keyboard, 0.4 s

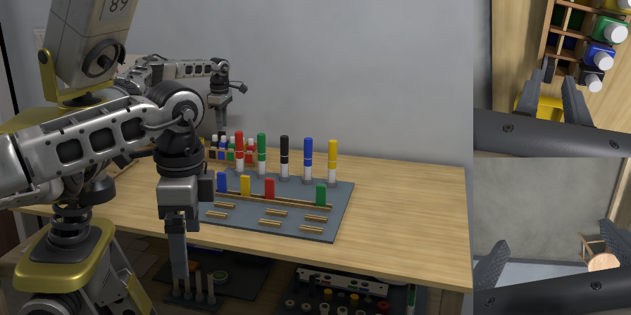R -86 397 629, 0 100 0, 6 0 100, 110. L -74 589 1728, 1 100 1, -37 1 -93, 25. Base. Camera 1524, -1 38 92, 100 4 0

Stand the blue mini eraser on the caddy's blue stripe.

L> d1 r23 s84 z6
